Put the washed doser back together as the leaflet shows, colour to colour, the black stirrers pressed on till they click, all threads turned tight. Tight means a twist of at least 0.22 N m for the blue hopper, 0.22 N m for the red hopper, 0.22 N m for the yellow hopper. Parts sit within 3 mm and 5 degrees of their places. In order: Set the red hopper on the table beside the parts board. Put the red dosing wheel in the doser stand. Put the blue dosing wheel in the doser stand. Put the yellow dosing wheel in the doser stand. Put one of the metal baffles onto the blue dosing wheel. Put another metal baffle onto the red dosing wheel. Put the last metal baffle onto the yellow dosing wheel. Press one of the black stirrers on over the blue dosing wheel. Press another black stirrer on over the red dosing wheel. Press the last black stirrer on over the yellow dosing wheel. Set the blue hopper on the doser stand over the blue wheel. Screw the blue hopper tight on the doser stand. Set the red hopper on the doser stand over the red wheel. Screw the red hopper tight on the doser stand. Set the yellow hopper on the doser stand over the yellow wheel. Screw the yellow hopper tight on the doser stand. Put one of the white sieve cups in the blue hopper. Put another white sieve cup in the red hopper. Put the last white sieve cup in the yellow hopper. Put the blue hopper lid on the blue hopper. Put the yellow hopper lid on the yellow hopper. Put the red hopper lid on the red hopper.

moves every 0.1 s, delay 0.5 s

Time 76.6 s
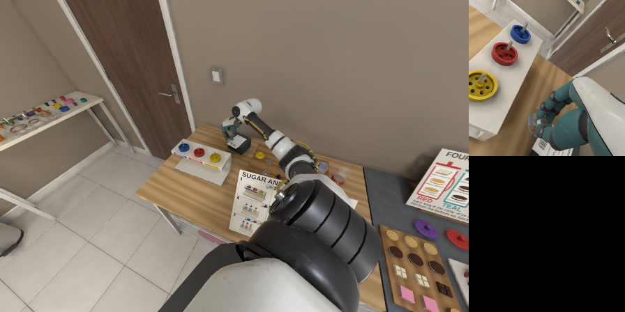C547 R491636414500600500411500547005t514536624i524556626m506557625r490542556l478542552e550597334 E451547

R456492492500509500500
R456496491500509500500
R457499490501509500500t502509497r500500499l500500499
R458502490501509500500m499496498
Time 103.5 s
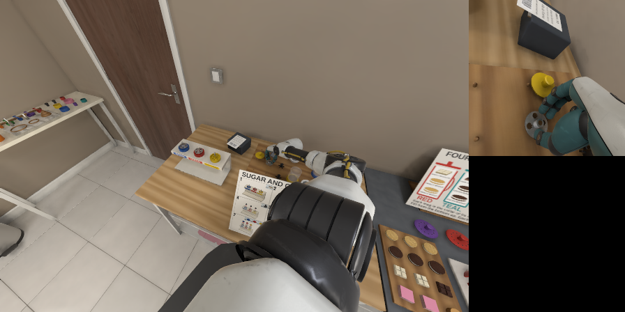C547 R554680411499600500451500587022t515528624i523565625m507565626r490540566l479539560e578592321 E451547

Rt500500499i500495500
Rt500500499i500496500
Rt500502499i500499500m500498499
Rt500507499m499496499r500500499l500501499
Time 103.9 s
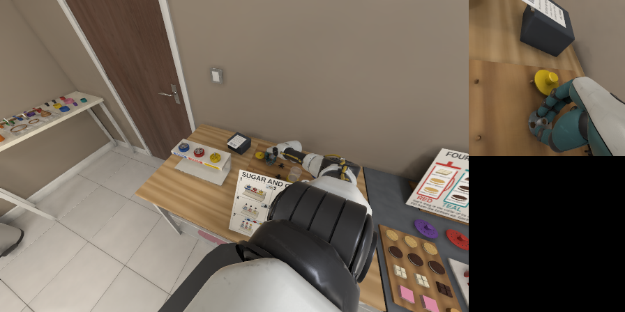C547 R554683411500600500451500587012t515533624i523561625m507559626r490540566l479539560e576594321 E451547

R499497498t501512498i499498499m499495498r500500497l501500497
R499495498t501512497i499497499m499494498
R499492499i499496498r500500497l501501497
R499491499t500509497i499495498m500493497r500500497l501500497
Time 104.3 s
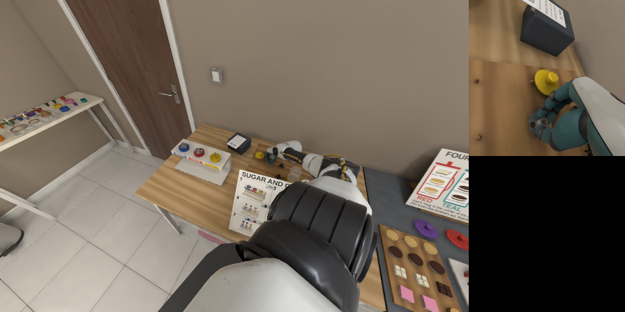C547 R554683411500600500451500587008t515534624i524556626m507558626r490540566l479539560e576595321 E451547

R498490500i499494498
R497489500500501499500m500494497r500500497l500500498
R494485503500502499500t499509497i499495498r500500497l500500498
R491481506500502500500
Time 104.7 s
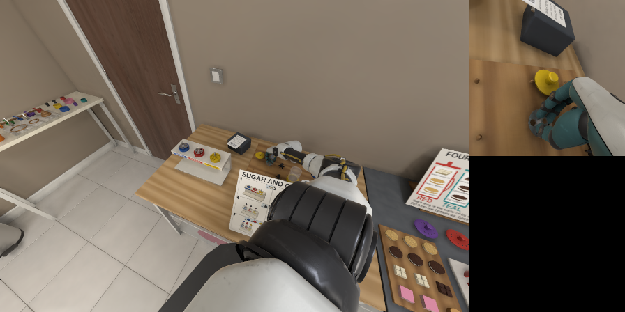C547 R554682411500600500451500587005t516537624i524557626m506557626r490540564l479539558e576594321 E451547

R485477510500503500500m500495498r500501497l500501498
R479472514500505500500
R474469516500506500500
R472467515500506500500t499510497r499501499l500501499
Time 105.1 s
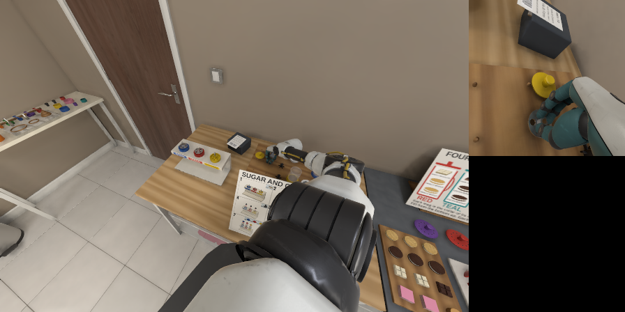C547 R554680411500600500451500587004t516537624i524556625m506557625r490540561l479539555e578591321 E451547

R472466513500506500500
R471466510500507500500
R471465509500507500500r500502499l500501499
R470465508500508500500
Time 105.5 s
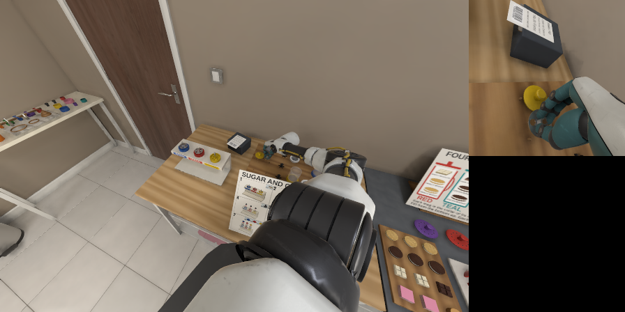C547 R549672416500600500455500589005t516537624i524556625m506557625r490541557l479540552e578589323 E451547

R471465507500508500500t499507498i499497499m500496498
R470465506501508500500l500500501
R471466505500507500500r500500501
R471466504500507500500l501499501
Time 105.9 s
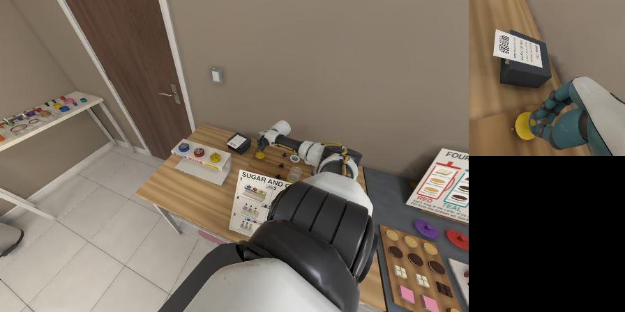C547 R538659421500600500463500593005t515537624i524556625m506557626r490542557l478541552e575587326 E451547

R470466503500508500500
R470466503500509499500
R468467502500509500500
R467467500500509500500
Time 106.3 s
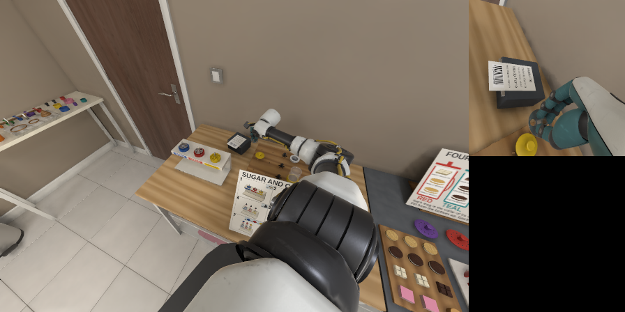C547 R527646424500600500473500596005t515536625i523556625m506557626r490543556l478542551e571589329 E451547

R467470498500509500500
R466472495500510499500
R464476491500510499500
R463479487500510500500
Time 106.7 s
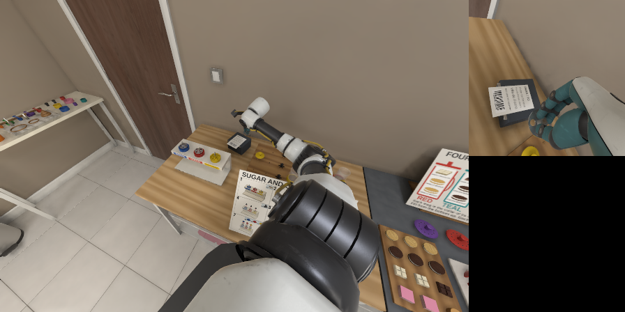C547 R517635426500600500483500598005t515536625i523556625m506557625r490543557l478541552e560595332 E451547

R463485483500509500500t499509497m500495498
R465490479500509500500t499508497m500496498
R467497474500509499500
R471502471500509500500t499507498
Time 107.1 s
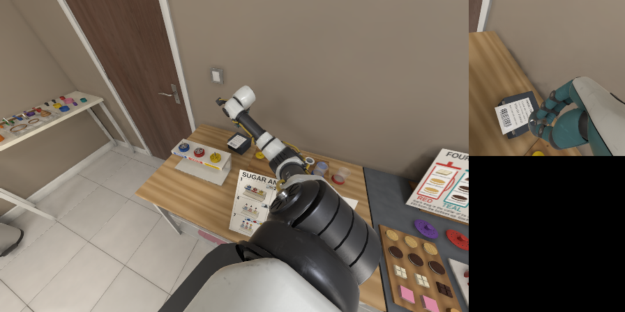C547 R503622426500600500497500600005t515536625i523556625m506557625r490543557l479541552e542600335 E451547

R474508467500508500500t499508498m500495498
R478513466500508500500t499509497m500494498r500500499
R483518465500507500500m500495498l500501499
R487521464500507500500t499508498
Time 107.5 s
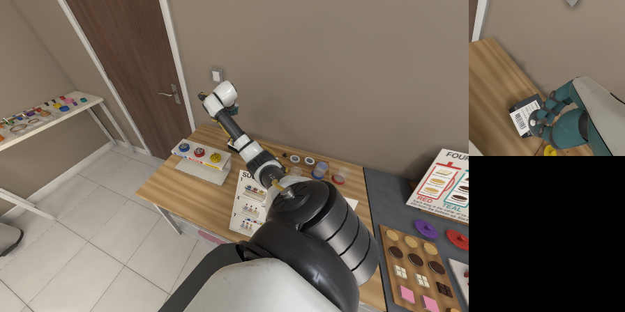C547 R488616420500600500510500599005t515536624i523556625m506557626r490543557l479541552e523604334 E451547

R492524465500507499500t499507498i500497499
R496526468500507500500r500500501l500500501
R499526474499506500500t500507498
R500523482499504500500
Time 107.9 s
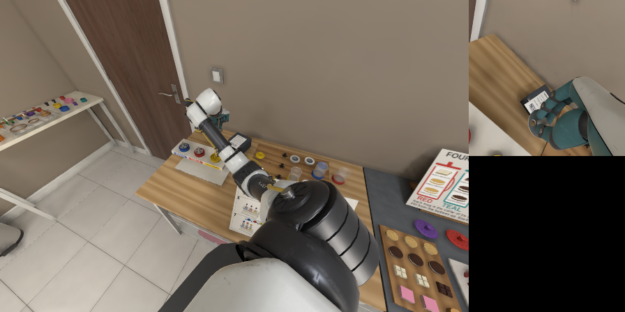C547 R478619408500600500522500598005t515536624i523556625m507557626r490543557l479541552e513610326 E451547

R500515491500503500500
R500507496
R500501498500500500500
hold
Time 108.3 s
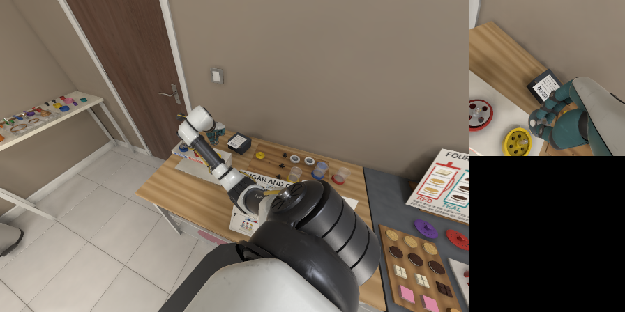C547 R475629395500600501531499595005t514536624i524556625m507557626r490543556l478542551e510619316 E451547

hold
hold
hold
hold
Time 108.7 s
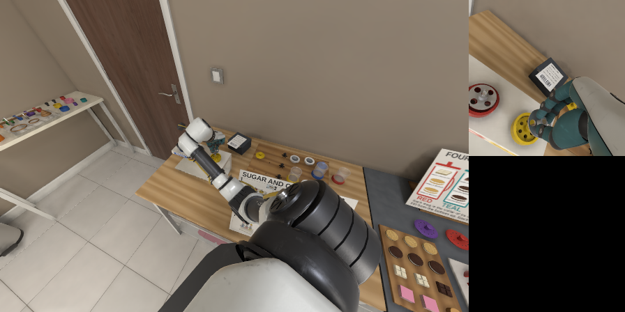C547 R475636391500600500536500593005t515536625i524556625m507557626r490543557l478542552e511622311 E451547

R501498499
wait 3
R501500499
R501502499
R500504499
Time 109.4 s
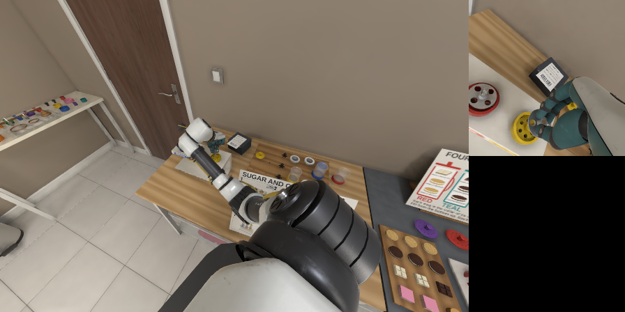C547 R475636391500600500535500594005t515536625i524556625m507557626r490543557l478542552e511622310 E451547

R500506498
R500509498t501507498l501499500
R500512498
R500512499
R500512499
R500509499
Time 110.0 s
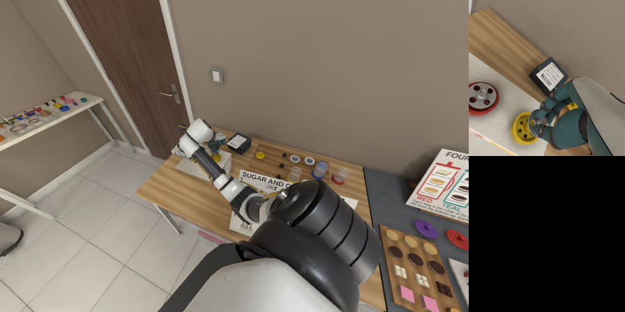C547 R475637391500600500535500594005t515536625i524556625m507557626r490543557l478542552e512623310 E451547

R500506498t500506499i499498500m500497499
R500503498t500502500i500499500m500499500
Rt500499500i500501500m500501500
R500500499t500497500i500503500m500503500
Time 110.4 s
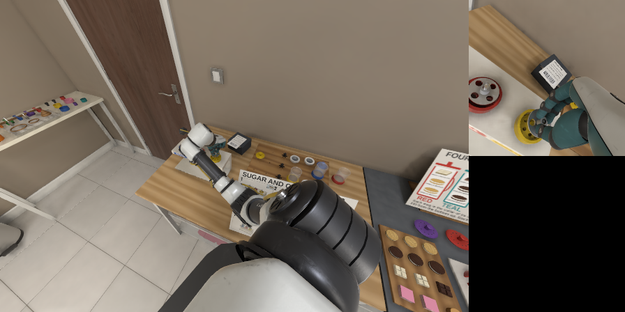C547 R475642391500600500535500594005t516536625i524556625m507557625r490543557l479541552e513624309 E451547

Rt500495500i500505500m500505500
Rt500493500i500508500m500508500r500499502l500499503
Rt499493500i500508500m500508500r500497504
Rt499493499i500507500m499507500r500499503l500499503
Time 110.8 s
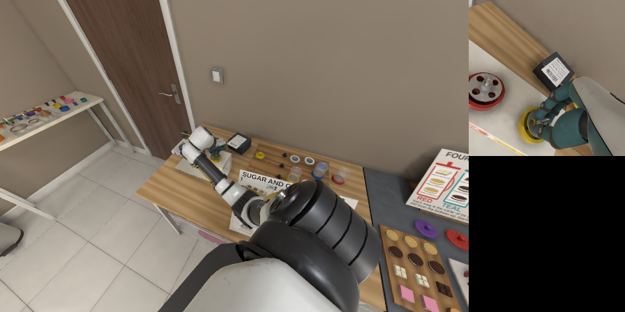C547 R475646391500600500535500594006t516536625i524557625m507557626r490543557l479541552e513624308 E451547

Ri499505500
R500495498r500500502l500500502
R500488498t500501500i500499500m500499500r500499505l501499504
R501479498t500505500
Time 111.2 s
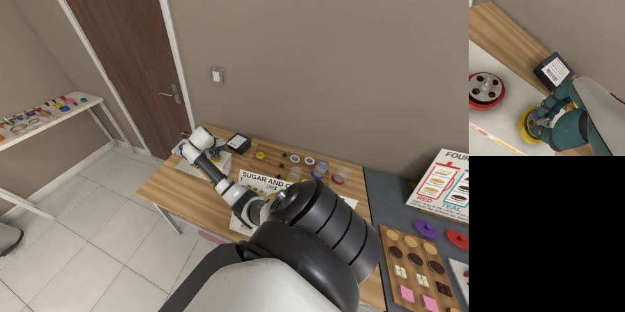C547 R475646391500600500535500594013t516533625i524561625m507561625r490543558l479541553e513624308 E451547

R503473496t501509499i500496500m500496499r500500501l501500500
R511471489500499500500t500501500i500499500m500499500r500500501l500500501
R523471479t500497500m500501500
R535479471500498500500t500495501
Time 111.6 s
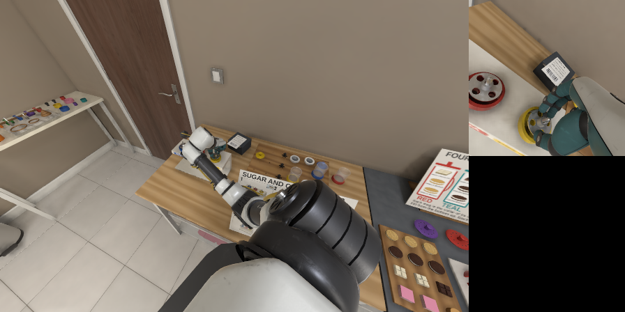C547 R475646391500600500535500594026t515526624i523568625m506568625r490541561l478540556e513624308 E451547

R542493465i500501500
R547507463
R548515463
R544514469499499499500
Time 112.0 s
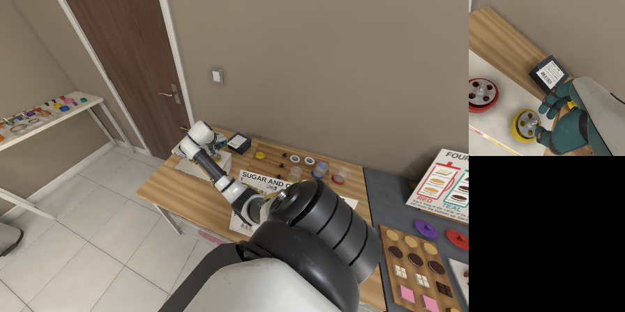C547 R477637389500600500535500594017t515532623i523565625m506565625r490540564l479539558e514624309 E451547

R537510479
R530505487500500500500
R527504499500504500500
R526505516499510500500
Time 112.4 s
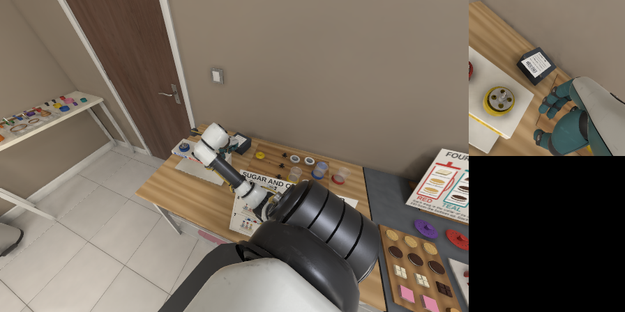C547 R492634377500600501533500594024t515527624i524566625m506567625r490540566l479539560e535626307 E451547

R527506533499516500500
R527506544499519500500
R528506546500519500500
R528503542500516500500
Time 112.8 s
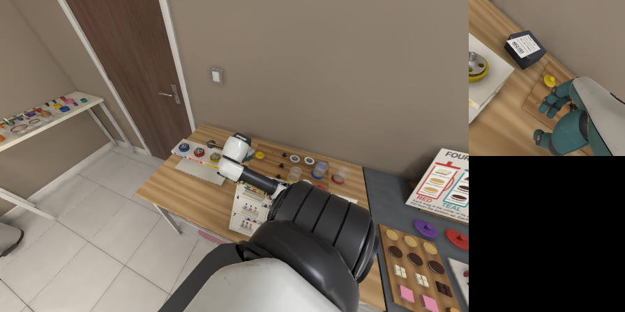C547 R508638369500600501533499595024t515527624i523566625m506567625r490540566l479539560e567615307 E451547

R528500535501513500500
R523498527501509500500
R516498519501506499500
R508498511500504499500
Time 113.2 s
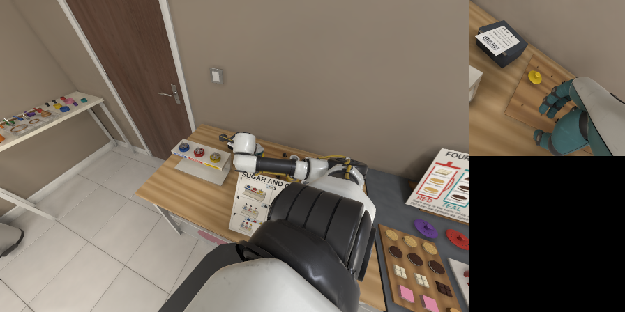C547 R519641379500600500549500587024t515527624i523566625m506567625r490540566l479539560e579591320 E451547

R503499504
R501499501
R500498499501500500500
R500498499
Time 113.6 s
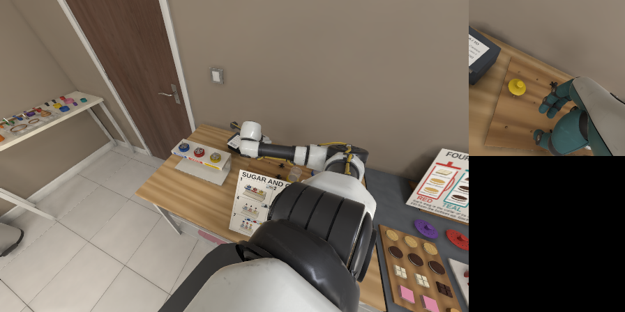C547 R530642394500600500565501576024t515527624i523566625m506567625r490540566l479539560e578584325 E451547

hold
B500500501
B502500509
B506500526
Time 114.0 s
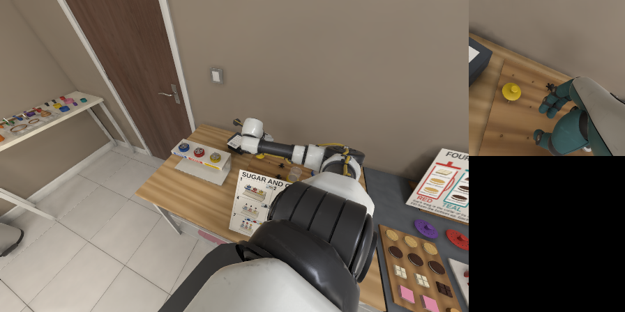C547 R532642397500600499567500574024t515527624i523566625m506567625r490540566l479539560e577587325 E451547

B510500543
B512500554
B513500555
B511500546
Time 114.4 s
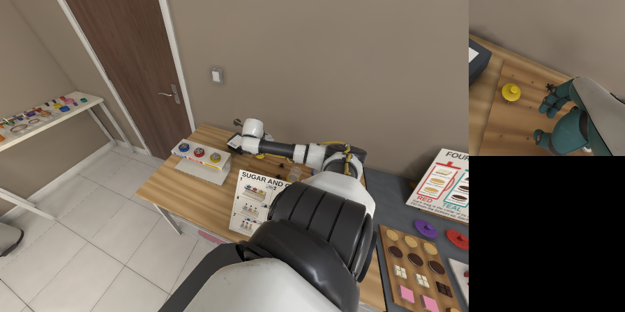C547 R533642397500600500567500574024t515527624i523566625m506567625r490540566l479539560e577585325 E451547

B507500531
hold
hold
hold
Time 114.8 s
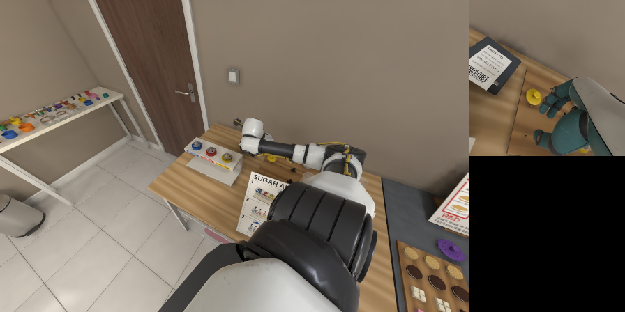C547 R532642398500600500567500574024t515527624i523566625m506567625r490540566l479539560e577586326 E451547

hold
hold
hold
hold
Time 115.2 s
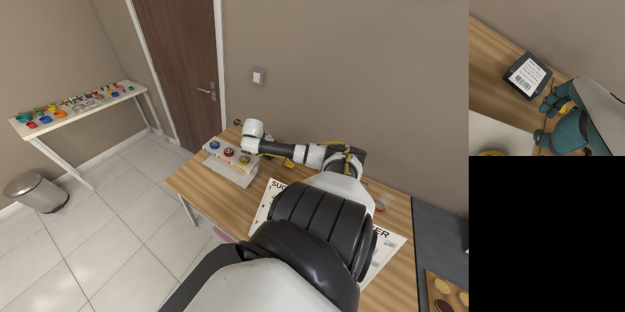C547 R533643397500600500567500574024t515527624i523566625m506567625r490540566l479539560e579585324 E451547

hold
hold
R504502502500501500500
R509507506500502500500
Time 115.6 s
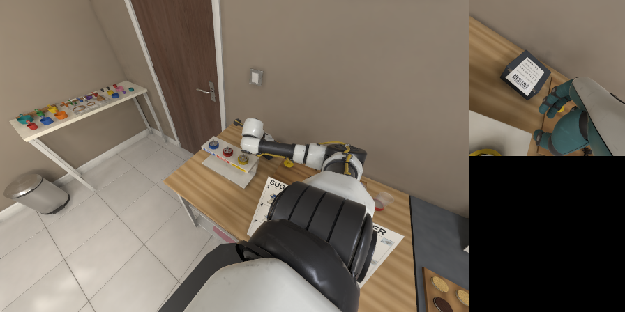C547 R532642397500600500567500574024t515527624i523566625m506567625r490540566l479539560e577585326 E451547

R517512512500503500500
R525516516500504500500
R535520520500505500500
R542522521500506500500
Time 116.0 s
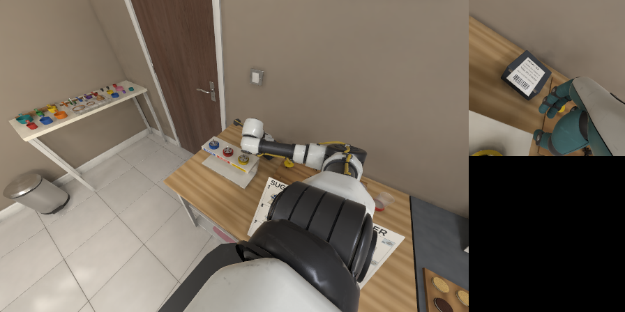C547 R533642397500600500567500574024t515527624i523566625m506567625r490540566l479539560e578585325 E451547

R547521520501507500500
R550519518501507500500
R552517516501506499500
R552514514500505499500
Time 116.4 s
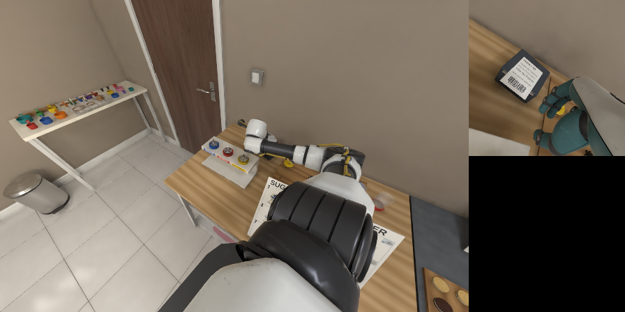C547 R539647402500600500570500571024t515527624i523566625m506567625r490540566l479539560e577587325 E451547

R553512511501505500500
R555510508501506500500
R556508504501506499500
R556506501500506499500
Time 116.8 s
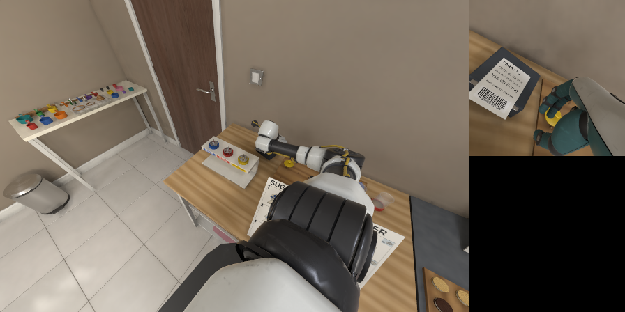C547 R556656410499600500576501565024t515527624i523566625m506567625r490540566l479539560e577588324 E451547

R556504498500507500500
R556501496501507500500
R556500492501508499500
R552500486501507499500
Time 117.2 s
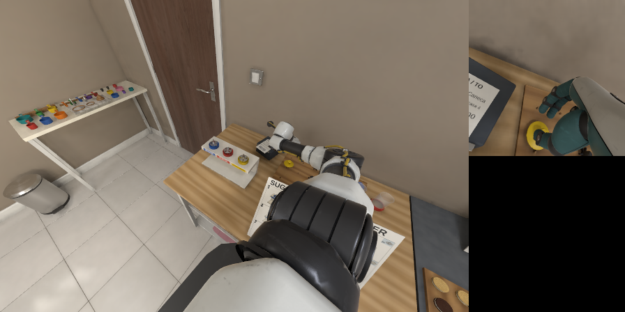C547 R575661415499600500580501560024t515527624i523566625m506567625r490540566l479539560e577589324 E451547

R544501478500505499500
R536501472500503499500
R524505470501499499500
R511512470501496500500
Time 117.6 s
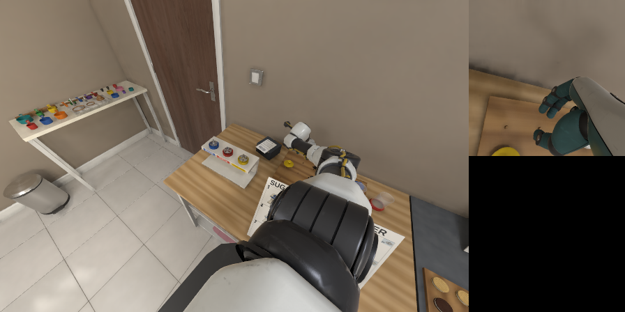C547 R600665417499600499586501552024t515527624i523566625m506567625r490540566l479539560e574590325 E451547

R502514474500494500500
R498511483500494500500
R496506492500495500500
R496502496500497500500
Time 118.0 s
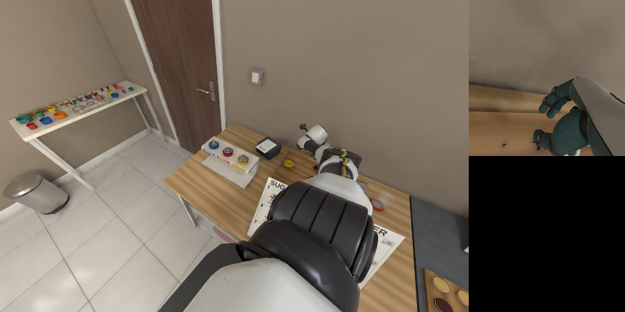C547 R619666410500600500589500545024t515527624i523566625m506567625r490540566l479539560e577588324 E451547

R498499498
hold
hold
hold
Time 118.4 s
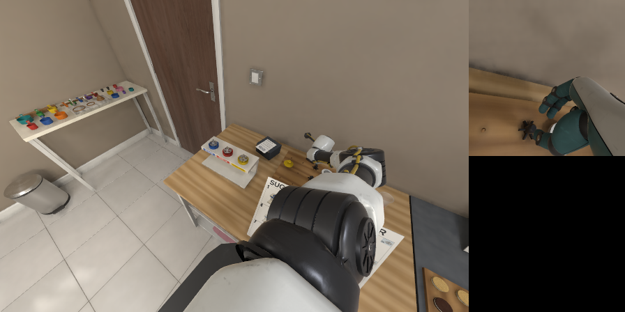C547 R622672402500600500586500551024t515527624i523566625m506567625r490540566l479539560e585582319 E451547

hold
hold
R496496498
R495495497
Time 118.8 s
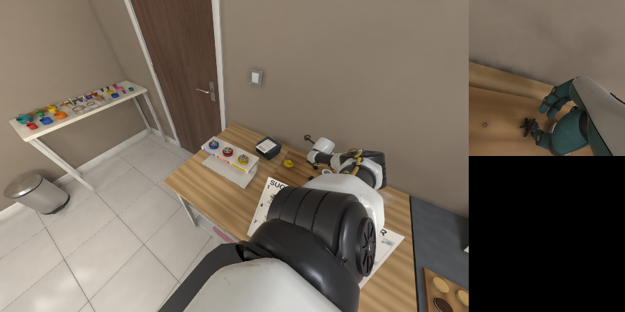C547 R622674401500600500584500554024t515527624i523566625m506567625r490540566l479539560e586583318 E451547

hold
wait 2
R498499499
R498503499
R498509499
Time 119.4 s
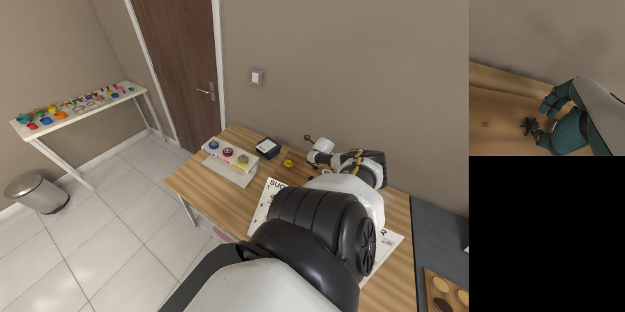C547 R622674401500600500585500553024t515527624i523566625m506567625r490540566l479539560e586583318 E451547

R497512498
R497512498
R498510498t500505500i500496500m500496500
R498506498
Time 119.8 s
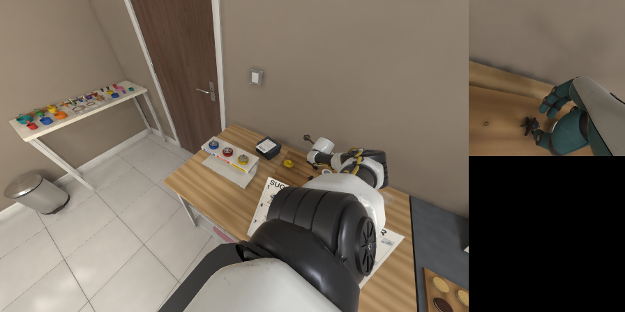C547 R622674401500600500584500554024t515527624i523566625m506567625r490540566l479539560e586582318 E451547

R497502497t500505500i500496500m500496500
Rt500504500i500496500m500496500
Rt500504500i500496500m500496500
R498497498t499504500i500496500m500496500
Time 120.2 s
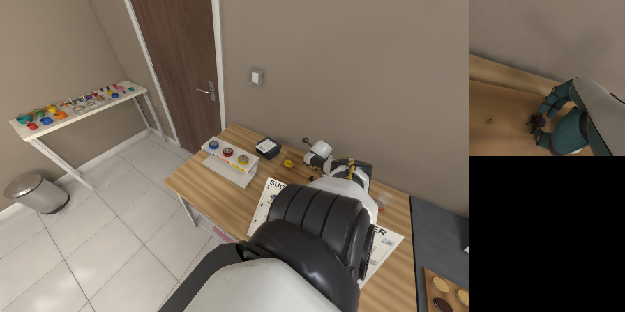C547 R622679402500600500584500554024t515527624i523566625m506567625r490540566l479539560e581591317 E451547

Rt499504500i500495500m500495500
Rt500502499i500499500m500499500
Rt501506498i500498499m500498499r500500499l500500499
Rt501508497i499498498m500498498r500500497l501500497
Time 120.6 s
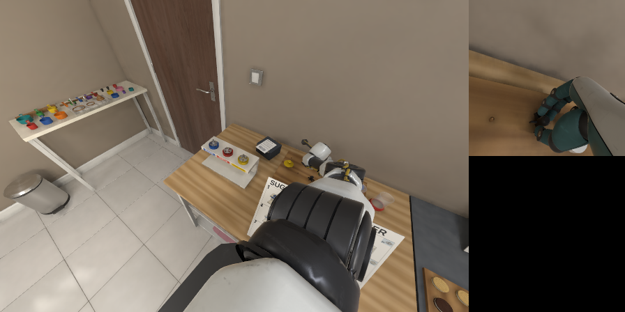C547 R621681401500600500584500554013t516533624i524561625m506561625r490540566l479539560e578595317 E451547

R498494498t501512496i499495498m500496497
R498489498t501513496i499494498m500495497r500500497
R497483500r500500497l501500497
R494478504t502513496
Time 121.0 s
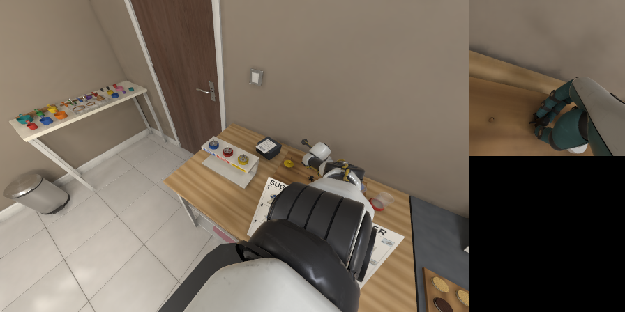C547 R622681402500600500584500554010t515533625i524559626m506559626r490540566l479539560e578595318 E451547

R485475512499501500500m499494498r500500497
R471473520r499500497l500500498
R458473525500499500500
R452475525
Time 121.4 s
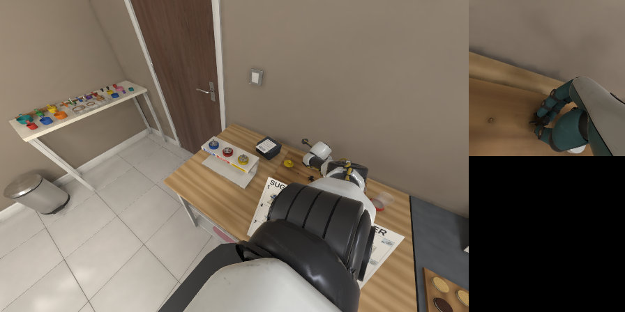C547 R621680401500600500584500554010t515534624i524559625m507560625r491540562l479539557e579594317 E451547

R449476523500497500500r500501498l500501499
R447478519500496500500
R446478516500495500500
R446478513500495500500r500501499l500501499
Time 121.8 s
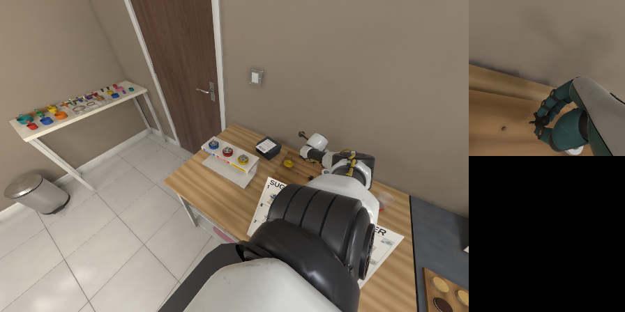C547 R614671408500600500585500553010t515534624i524559625m506560625r490540559l479539554e581587320 E451547

R446477511500494500500
R445475509500493500500
R446472508500492500500r500502499l500501499
R447470506500492500500
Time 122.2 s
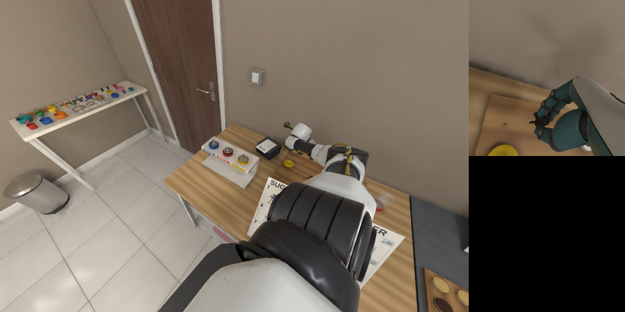C547 R594663417500600500582500557010t515534624i524559625m506560625r490541557l479540552e579586324 E451547

R449469505500491500500
R450468504499490500500
R450466504499489500500
R451465504500489501500
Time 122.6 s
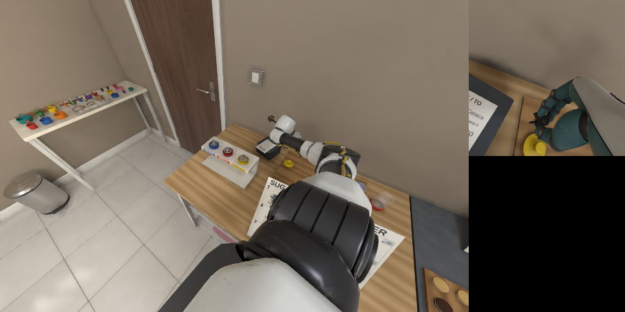C547 R573654421500600500577500563010t515534624i524559625m506560625r490541556l478541551e575588326 E451547

R452465503500489501500
R451464504500488500500
R450466504500488500500
R449469503500488500500
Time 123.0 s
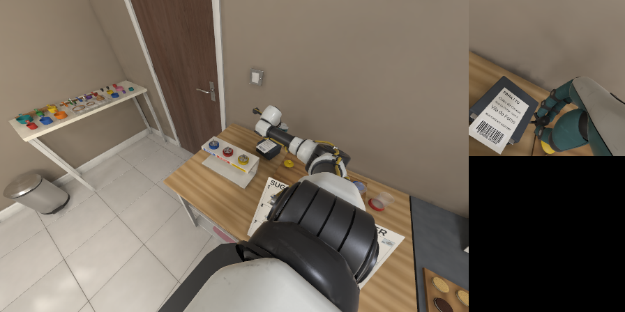C547 R553643423501600500569500573010t515534624i524559625m506560625r490543556l478542551e569590329 E451547

R447474501500488500500
R445480499500487500500
R444488496500488500500
R443494494500489500500
